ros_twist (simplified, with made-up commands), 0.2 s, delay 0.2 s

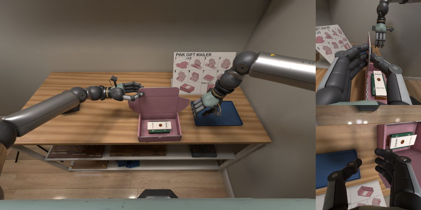R 517 -220 175, 0 25 -97, -3 97 25, 29, tips 0 -24 145, 23 23 147, 0 23 147, -23 23 147. L 592 83 257, 2 -100 0, -100 -2 0, 0, tips 0 11 145, 23 -7 147, 0 -7 147, -23 -8 147. Base. Camera 132 0 724, 63 0 -78, 0 -100 0

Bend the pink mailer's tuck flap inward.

right_twist: {linear: {x: 0.035, y: 0.001, z: 0.029}, angular: {x: 0.20, y: 0.37, z: -0.60}}
right_gripper: {position: 0.030}
right_thumb: {thumb_x: 0.000, thumb_y: 0.000, thumb_z: 0.000}
right_index: {index_x: 0.000, index_y: 0.000, index_z: 0.000}
right_middle: {middle_x: 0.000, middle_y: 0.000, middle_z: 0.000}
right_ring: {ring_x: 0.000, ring_y: 0.000, ring_z: 0.000}
left_twist: {linear: {x: -0.033, y: -0.001, z: -0.011}, angular: {x: 0.04, y: -1.19, z: 0.00}}
left_gripper: {position: 0.000}
left_thumb: {thumb_x: 0.000, thumb_y: -0.004, thumb_z: -0.007}
left_index: {index_x: 0.000, index_y: 0.004, index_z: -0.005}
left_middle: {middle_x: 0.000, middle_y: 0.005, middle_z: -0.006}
left_ring: {ring_x: 0.000, ring_y: 0.004, ring_z: -0.006}
cmd_vel: {linear: {x: 0.000, y: 0.000}, angular: {z: 0.00}}
